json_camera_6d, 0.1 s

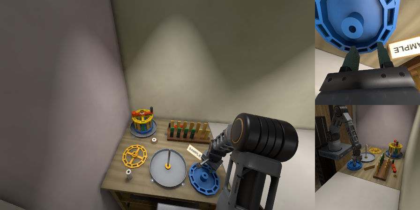R 307 371 686, 0 81 59, -59 -47 65, 44. Base. Camera 769, 0 -81 -59
{"arm": {"position": [0.307, 0.371, 0.686], "rotation": [-0.806, 0.350, -0.478, -0.592, -0.473, 0.653], "gripper": 0.044}, "base": [0.000, 0.000, 0.000]}

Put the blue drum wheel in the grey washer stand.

{"arm": {"position": [0.307, 0.371, 0.686], "rotation": [-0.805, 0.351, -0.479, -0.594, -0.473, 0.651], "gripper": 0.044}, "base": [0.000, 0.000, 0.000]}
